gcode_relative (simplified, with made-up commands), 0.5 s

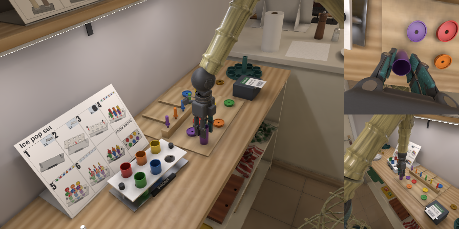R 676 -114 937, 1 0 -100, -39 -92 0, 35. Base. Camera 493 711 1616, 29 -76 -58, -95 -30 -8

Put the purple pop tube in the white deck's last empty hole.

G91 G1 X0.3 Y1.0 Z15.7 A0.0 B0.0 C0.0 S25.2
